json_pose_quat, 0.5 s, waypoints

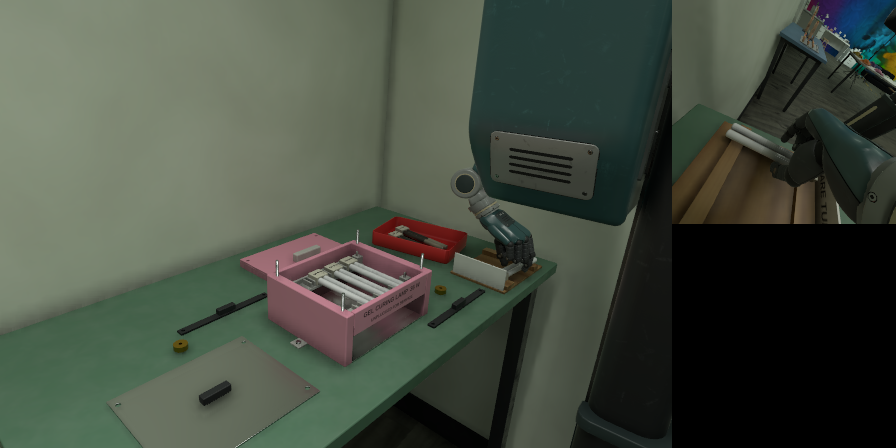R 218 -463 838, -12 -16 -98, -98 15 10, 21, tips 15 22 124, 15 72 125, 7 43 74, -10 40 66, -21 38 59. Camera -114 592 1322, 60 -71 -36, -76 -65 3
{"arm": {"position": [0.218, -0.463, 0.838], "rotation": [0.097, 0.652, -0.751, 0.020], "gripper": 0.021, "thumb": [0.015, 0.022, 0.124], "index": [0.015, 0.072, 0.125], "middle": [0.007, 0.043, 0.074], "ring": [-0.010, 0.040, 0.066], "little": [-0.021, 0.038, 0.059]}}

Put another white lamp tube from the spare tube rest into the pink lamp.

{"arm": {"position": [0.218, -0.463, 0.832], "rotation": [0.096, 0.652, -0.752, 0.021], "gripper": 0.016, "thumb": [0.015, 0.026, 0.124], "index": [0.015, 0.068, 0.125], "middle": [0.006, 0.043, 0.074], "ring": [-0.010, 0.040, 0.065]}}
